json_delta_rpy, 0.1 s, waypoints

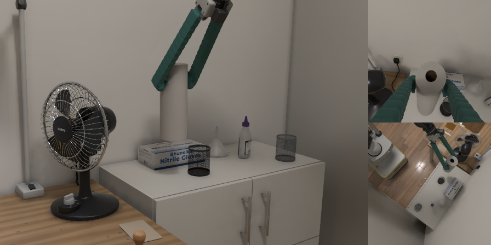R 981 370 1057, 64 6 -76, 11 -99 1, 80. Camera -229 970 1203, 87 -45 -20, -46 -89 2

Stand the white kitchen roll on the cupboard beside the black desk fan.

{"arm": {"position": {"x": -0.9, "y": 29.3, "z": -79.6}, "rotation": {"roll": 0.3, "pitch": 0.5, "yaw": 0.4}, "grip": 0.40}}
